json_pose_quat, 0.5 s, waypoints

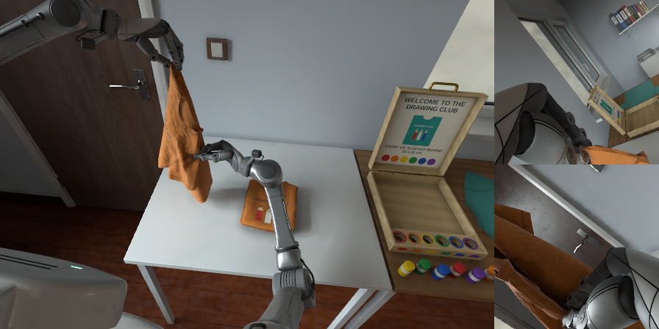R 640 -8 283, -34 94 0, 94 34 0, 0, tips 17 42 135, 25 54 136, 6 54 137, -11 51 131. L 678 35 553, 19 -46 -86, -32 80 -50, 0, tips 17 -41 135, 26 -52 135, 9 -53 136, -11 -52 132. Base. Camera 25 -223 863, 71 7 -70, 13 -99 4
{"right": {"position": [0.640, -0.008, 0.283], "rotation": [0.578, -0.409, -0.578, -0.405], "gripper": 0.000, "thumb": [0.017, 0.042, 0.135], "index": [0.025, 0.054, 0.136], "middle": [0.006, 0.054, 0.137], "ring": [-0.011, 0.051, 0.131]}, "left": {"position": [0.678, 0.035, 0.553], "rotation": [0.051, -0.183, 0.948, -0.255], "gripper": 0.000, "thumb": [0.017, -0.041, 0.135], "index": [0.026, -0.052, 0.135], "middle": [0.009, -0.053, 0.136], "ring": [-0.011, -0.052, 0.132]}, "base": [0.000, 0.000, 0.000]}

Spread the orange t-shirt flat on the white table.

{"right": {"position": [0.651, -0.042, 0.302], "rotation": [0.508, -0.478, -0.599, -0.393], "thumb": [0.022, 0.076, 0.119], "index": [0.019, 0.034, 0.126], "middle": [0.006, 0.042, 0.130], "ring": [-0.011, 0.052, 0.131]}, "left": {"position": [0.677, 0.055, 0.550], "rotation": [0.074, -0.269, 0.928, -0.248], "thumb": [0.021, -0.076, 0.119], "index": [0.020, -0.034, 0.126], "middle": [0.006, -0.042, 0.130]}}
